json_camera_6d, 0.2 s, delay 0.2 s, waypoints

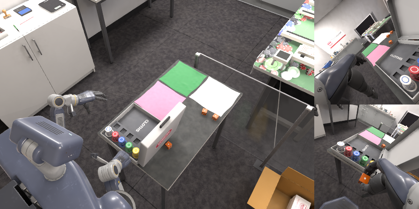R -199 296 1242, -21 47 86, 54 -67 51, 25, tips 15 25 124, 24 66 126, 6 65 125, -10 42 56, -22 42 51. L -336 7 1358, 31 41 86, -78 63 -3, 96, tips 15 12 123, 21 -106 124, 4 -106 125, -13 -107 122, -28 -104 102. Base. Camera 1284, -2 -60 -80
{"right": {"position": [-0.199, 0.296, 1.242], "rotation": [-0.815, -0.569, 0.110, 0.539, -0.674, 0.505], "gripper": 0.025, "thumb": [0.015, 0.025, 0.124], "index": [0.024, 0.066, 0.126], "middle": [0.006, 0.065, 0.125], "ring": [-0.010, 0.042, 0.056], "little": [-0.022, 0.042, 0.051]}, "left": {"position": [-0.336, 0.007, 1.358], "rotation": [0.552, 0.659, -0.511, -0.776, 0.630, -0.025], "gripper": 0.096, "thumb": [0.015, 0.012, 0.123], "index": [0.021, -0.106, 0.124], "middle": [0.004, -0.106, 0.125], "ring": [-0.013, -0.107, 0.122], "little": [-0.028, -0.104, 0.102]}, "base": [0.000, 0.000, 0.000]}

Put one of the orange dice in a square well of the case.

{"right": {"position": [-0.215, 0.282, 1.252], "rotation": [-0.829, -0.551, 0.097, 0.518, -0.691, 0.504], "gripper": 0.010, "thumb": [0.016, 0.040, 0.120], "index": [0.023, 0.058, 0.124], "middle": [0.005, 0.058, 0.123], "ring": [-0.010, 0.042, 0.056], "little": [-0.021, 0.041, 0.051]}, "left": {"position": [-0.336, 0.007, 1.357], "rotation": [0.551, 0.659, -0.511, -0.776, 0.630, -0.025], "gripper": 0.096, "thumb": [0.015, 0.012, 0.123], "index": [0.021, -0.106, 0.124], "middle": [0.004, -0.106, 0.125], "ring": [-0.013, -0.107, 0.122], "little": [-0.028, -0.104, 0.102]}, "base": [0.000, 0.000, 0.000]}
